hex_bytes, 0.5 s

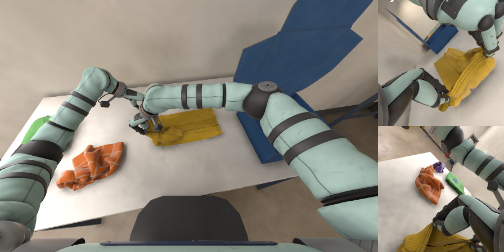R -190 446 279, 1 100 -1, -100 1 0, 0, tips 12 31 103, 17 36 103, 3 38 106. L -213 446 408, 7 100 1, -97 7 -21, 0, tips 12 -29 105, 18 -40 105, 3 -41 105. Base. Head 0 48. Camera 563, 0 82 57, 100 0 0

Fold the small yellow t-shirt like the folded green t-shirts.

870A45ABA800800800FFF8008008008008008008008008007F1A84A8F800800800FFF800800800800800800800800800800800800800800
